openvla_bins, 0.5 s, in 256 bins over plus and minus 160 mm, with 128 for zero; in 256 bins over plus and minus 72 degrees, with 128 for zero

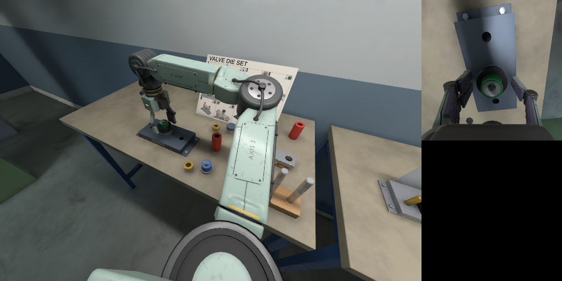R -204 -69 615, 0 69 72, -57 59 -57, 78. Base. Head 10 46. Camera 469, 0 -70 -72

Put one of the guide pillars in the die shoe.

132 111 106 128 127 127 80 128 128 128 128 128
